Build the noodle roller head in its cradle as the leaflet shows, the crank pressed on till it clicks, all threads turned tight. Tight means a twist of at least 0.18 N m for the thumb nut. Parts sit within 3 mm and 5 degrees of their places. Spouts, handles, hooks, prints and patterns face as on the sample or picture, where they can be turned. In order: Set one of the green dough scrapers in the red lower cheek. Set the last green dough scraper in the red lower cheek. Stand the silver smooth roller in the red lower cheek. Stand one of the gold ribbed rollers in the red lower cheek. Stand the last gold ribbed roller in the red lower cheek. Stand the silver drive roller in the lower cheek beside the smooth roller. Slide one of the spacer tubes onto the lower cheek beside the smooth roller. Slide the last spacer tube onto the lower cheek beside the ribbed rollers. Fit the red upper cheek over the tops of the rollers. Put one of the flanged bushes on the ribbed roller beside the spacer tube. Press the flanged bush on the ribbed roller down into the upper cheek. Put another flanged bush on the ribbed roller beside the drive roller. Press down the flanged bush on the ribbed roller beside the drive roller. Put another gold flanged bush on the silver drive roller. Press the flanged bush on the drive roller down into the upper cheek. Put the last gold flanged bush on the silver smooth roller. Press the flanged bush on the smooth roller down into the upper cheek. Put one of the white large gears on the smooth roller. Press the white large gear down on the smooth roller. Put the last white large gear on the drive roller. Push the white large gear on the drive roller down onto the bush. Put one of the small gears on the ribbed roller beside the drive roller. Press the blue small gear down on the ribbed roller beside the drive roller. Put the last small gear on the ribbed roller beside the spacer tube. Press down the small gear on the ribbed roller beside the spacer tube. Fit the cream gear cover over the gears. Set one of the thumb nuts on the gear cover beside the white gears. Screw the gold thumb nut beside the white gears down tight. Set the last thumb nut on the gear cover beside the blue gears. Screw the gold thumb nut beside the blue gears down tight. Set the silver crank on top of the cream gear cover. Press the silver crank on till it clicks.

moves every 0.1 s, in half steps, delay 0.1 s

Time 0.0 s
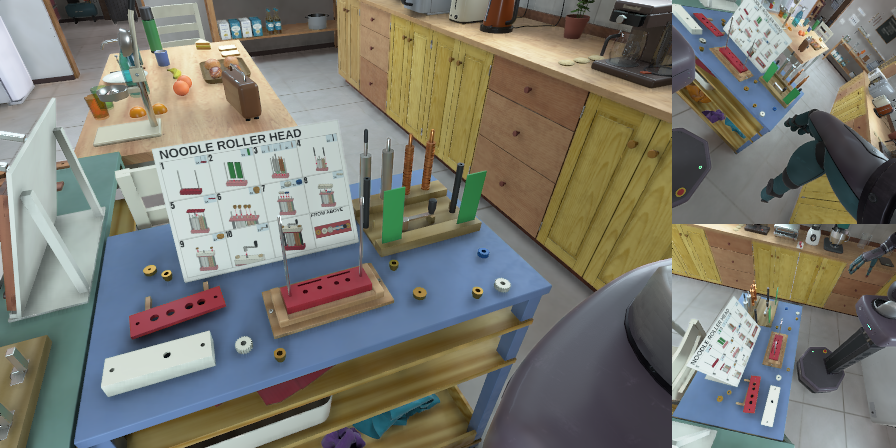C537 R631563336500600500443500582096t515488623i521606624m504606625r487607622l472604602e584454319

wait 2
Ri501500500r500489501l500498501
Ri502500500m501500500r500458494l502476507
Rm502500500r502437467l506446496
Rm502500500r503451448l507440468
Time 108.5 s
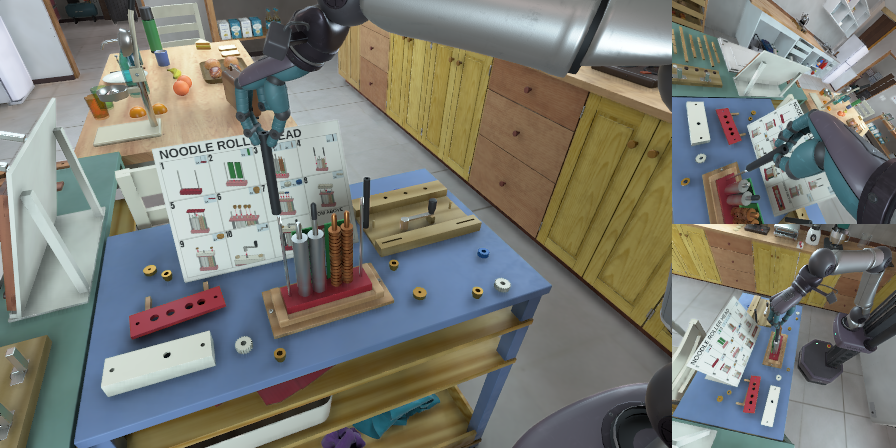C537 R471562387491600505412490547008t516536624i524559625m506559625r490540561l480538555e579524333

hold
R504498499
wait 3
R503498498
R503502498
R504504499
R504508499
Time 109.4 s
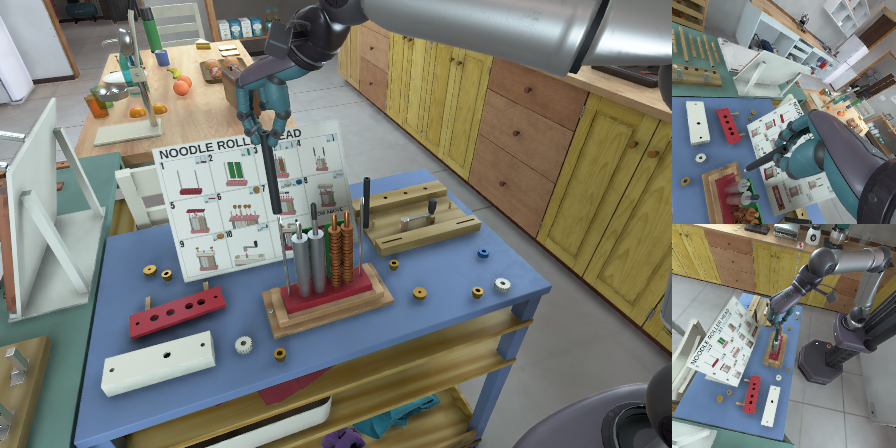C537 R471562387491600505412490547008t516536624i524559625m506559625r490540561l480538555e579524333

R504508499
R504508499
R504508499
R504510499
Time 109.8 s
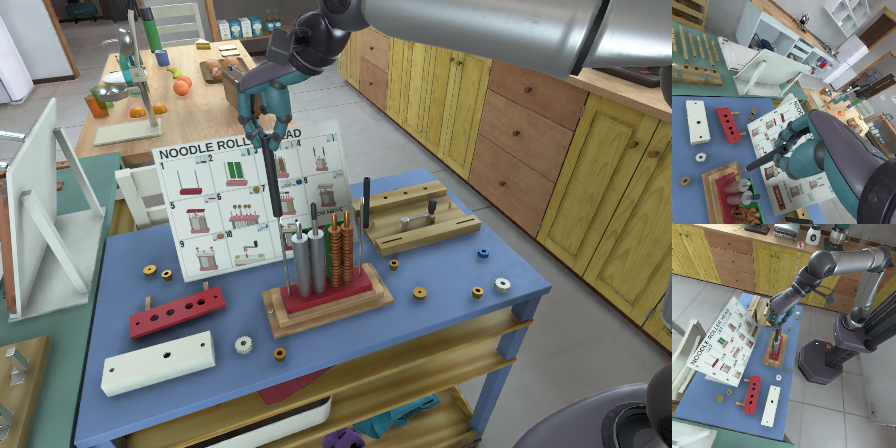C537 R471563387491600505412490547008t516536624i524559625m506559625r490540561l480538555e580524333

R503512498
R503512498
R503512498
R503512498
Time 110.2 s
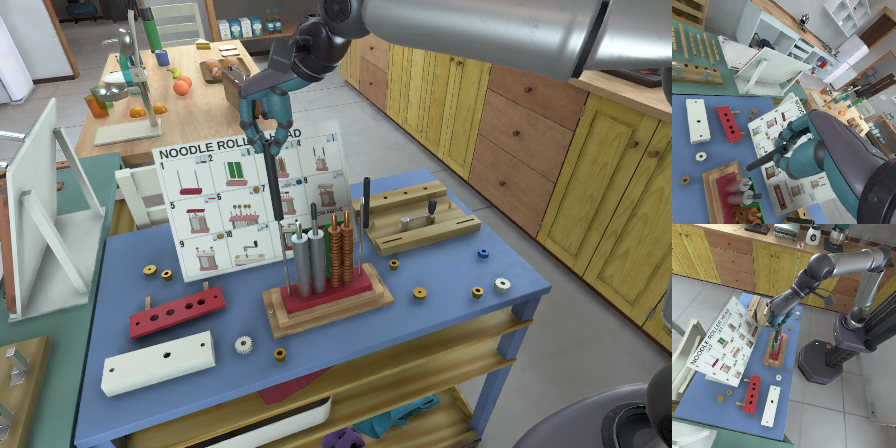C537 R471566387491600505412490547008t516536624i524559625m506559625r490540561l480538555e580524333

R503512498
R503512498
R503512498
hold
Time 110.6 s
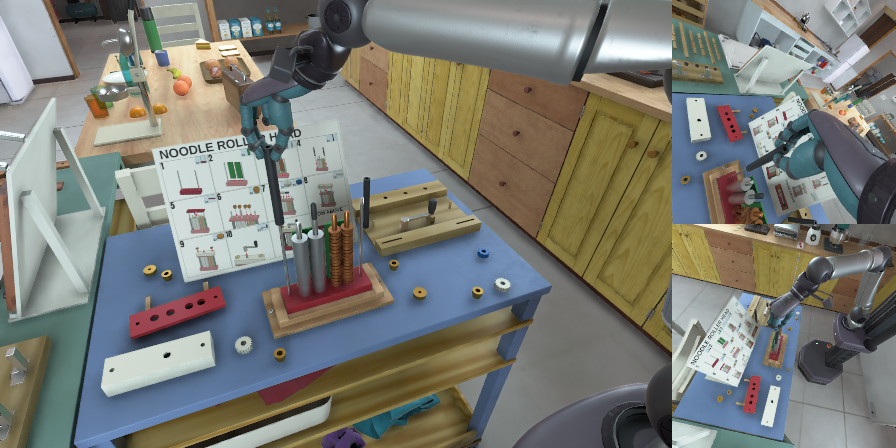C537 R472568387491600505412490547008t516536624i524559625m506559625r490540561l480538555e580524333

hold
hold
hold
R504514499501500502500
R504532499
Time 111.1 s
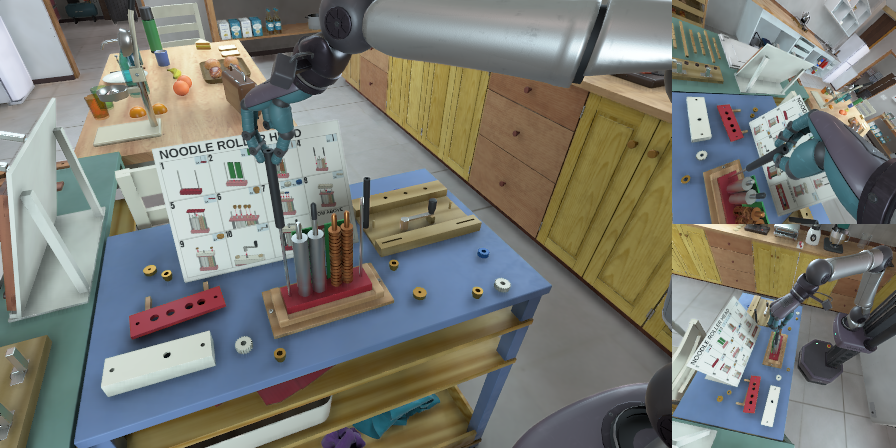C537 R472569387491600505412490547008t516536624i524559625m506559625r490540561l480538555e580524333

R506556498
R506574498501500502500
R503592498
R503606498
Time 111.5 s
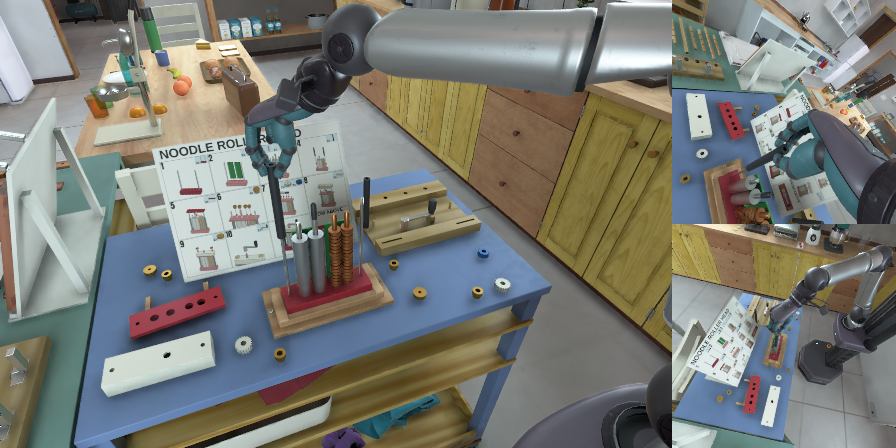C537 R472577387491599505412489546008t516536624i524559625m506559625r490540561l480538555e581524333

R503614498e493512526
R503614498e488514529
R503606498e485516529
R503592498e481514522
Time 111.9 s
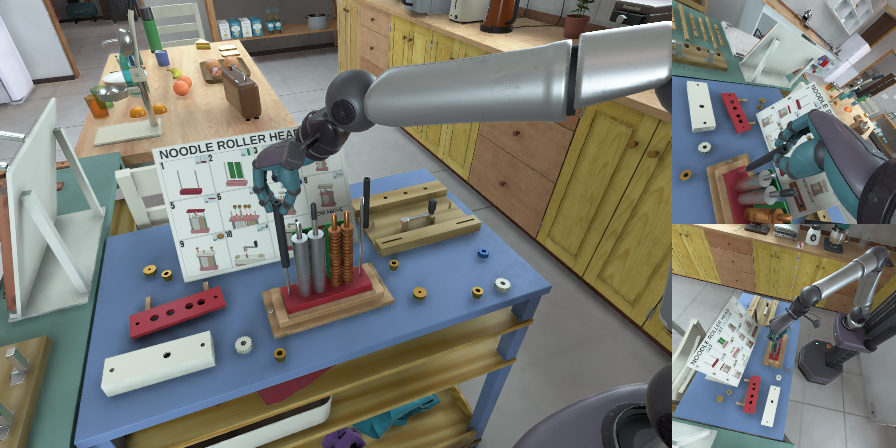C537 R472595387490599506412489547008t516536624i524559625m506559625r490540561l480538555e580525336

R503574498e482512516
R502556499e484510513
R503544501e485508510
R502534499
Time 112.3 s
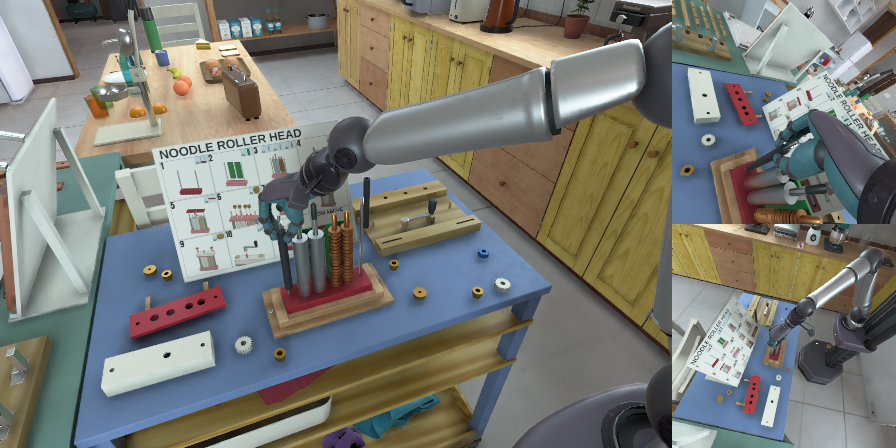C537 R472609387490599506412489546008t516536624i524559625m506558625r490540561l480538555e577527339

R503522498
hold
hold
hold
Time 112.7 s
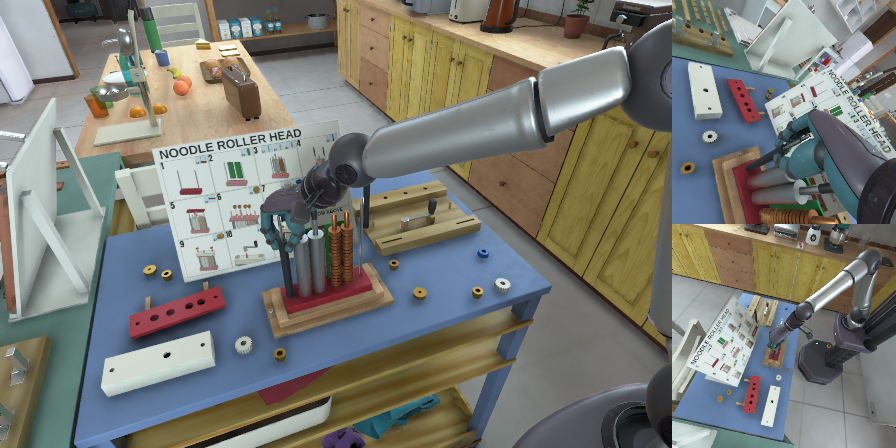C537 R472614387490599506412489546008t516536624i524559625m506558625r490540561l480538555e575528340

hold
R502496499t500505498i500498499m500498499l499500500
R503492501t501500500i500499500m500499500l500500501
R502478499t500498500i500502500m500502500l501500500
R502462499t500496500i500504500m500504500l501500500
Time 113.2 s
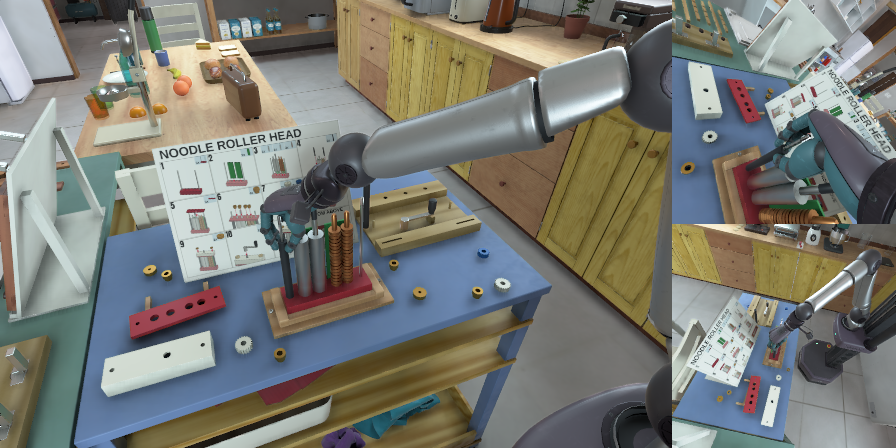C537 R472614387490599506412489546009t516535624i524559625m506559625r490540561l479538555e575528340

R503440498t499492500i500510500m500509500r500500501l500500501
R503424498t499492500i500508500r500500502l500500503
R504414499
R503410498m501502500r500500502l500501503
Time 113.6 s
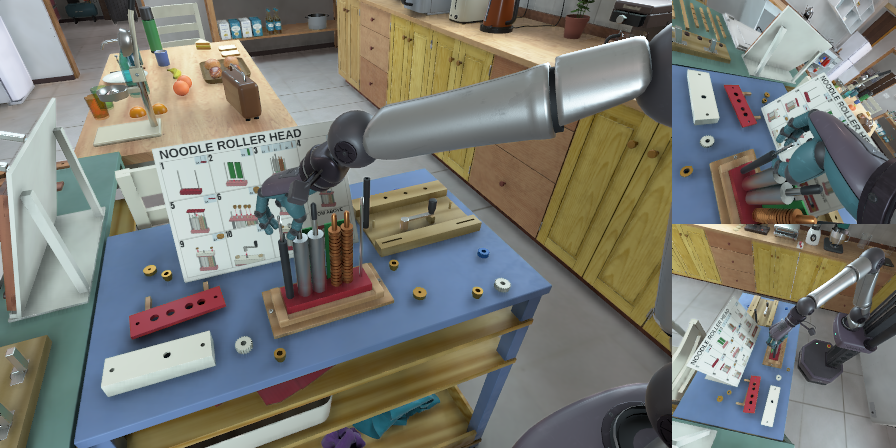C537 R472604387490599506412489546026t515527624i524568625m506567625r490540562l479538557e578527338

R506400506r500500502l500500501
R510394512500502500500r500500502l500501501
R529404536500508500500r500500502l500501501
R546428563498514501500
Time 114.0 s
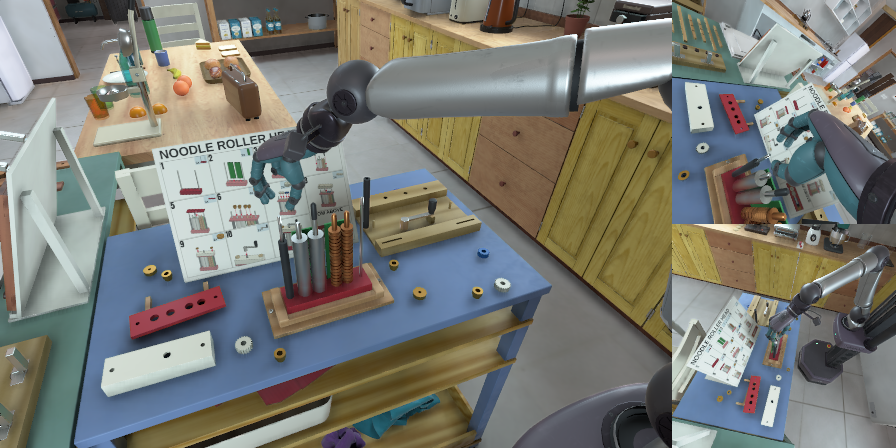C537 R473588388490599506412489547028t515526624i524569625m506569625r491540565l479539559e581525335

R561474587498518501500
R566514598500520500500
R569544598500522500500
R570556600500522500500
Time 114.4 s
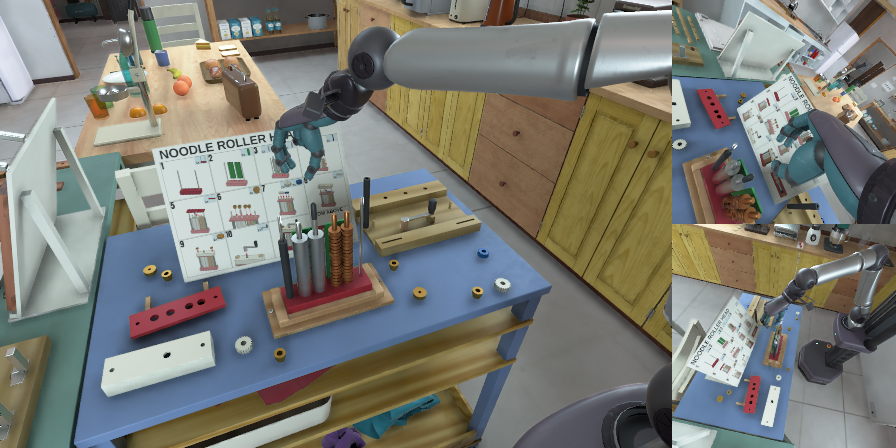C537 R482584403491599506418489556028t515525624i524569625m507569625r491540566l479539559e583525336

R570560600500522500500
R570562600500522500500
R570560600500522500500
R570560600500522500500
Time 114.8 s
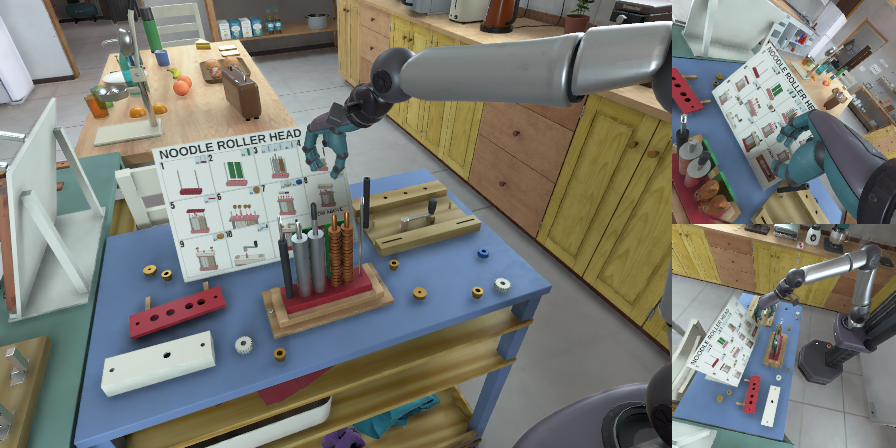C537 R493594420492599507425489566028t515525624i524569625m507569625r491540566l479539559e584527342

R570560600500522500500
R569560598500522500500
R568558597500522500500
R564556590502520499500
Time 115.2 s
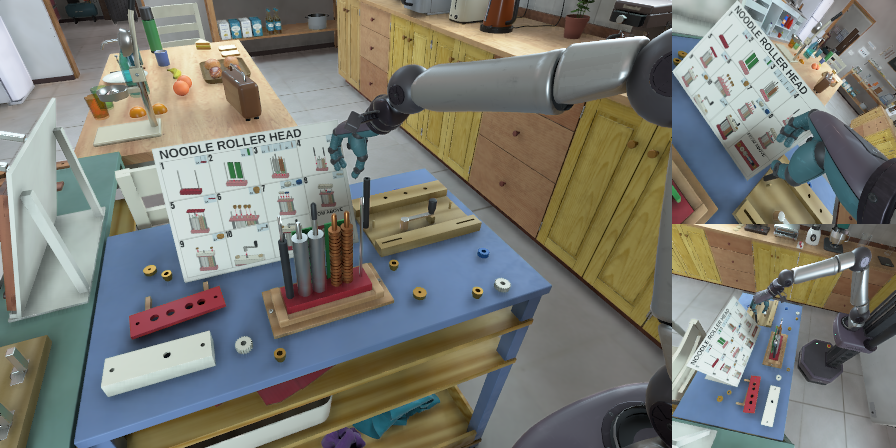C537 R503605437493599507434490575028t515525624i524569625m507569625r491540566l479539559e585531349

R554550579502518499500
R544546564502514499500
R532536546501510502500
R523528528
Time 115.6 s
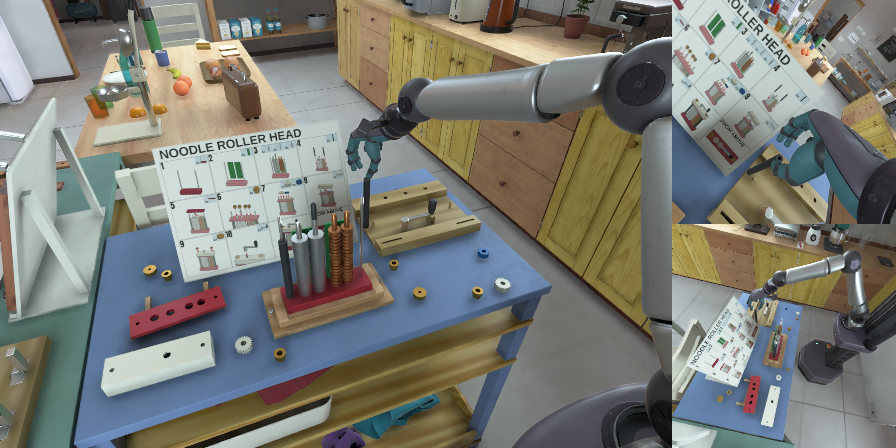C537 R512613450494599508442490581028t515525624i524569625m507569625r491540566l479539559e584537357

R513516513500504500500
hold
hold
hold
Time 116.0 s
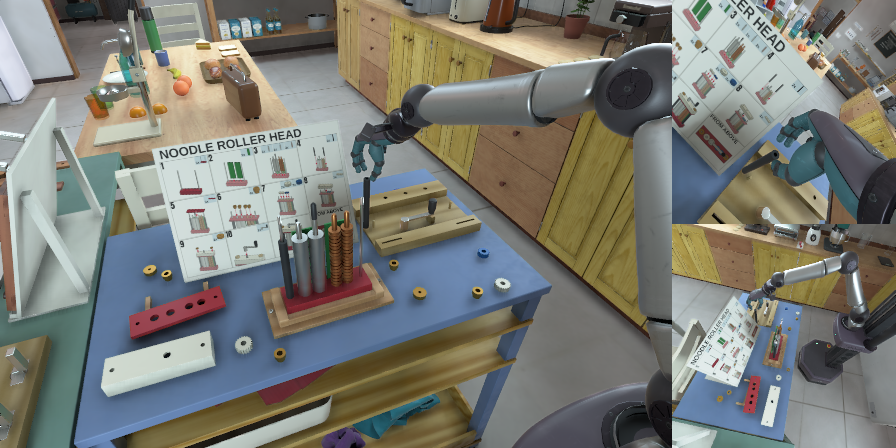C537 R514616453494599508444490582028t515525624i524569625m507569625r491540566l479539559e584539359

R502498499
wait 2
R502512499t500503500i500495500m500496500
R501526497
R501534497t500503501i500495500m500496501
R501530497t500503501i500495500m500496501
